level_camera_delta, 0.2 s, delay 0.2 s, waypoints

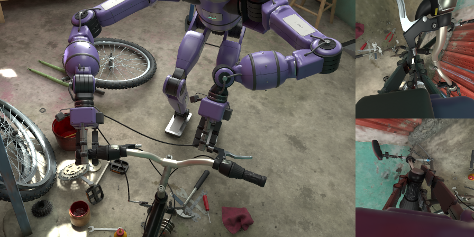R -199 1019 802, 12 59 -80, 5 80 60, 29. L 186 998 875, -17 87 -46, -38 -49 -78, 3. Camera 1664, 7 71 70, 100 -10 0

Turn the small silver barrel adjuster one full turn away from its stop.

R501500497500499500471 L497502496454504521497
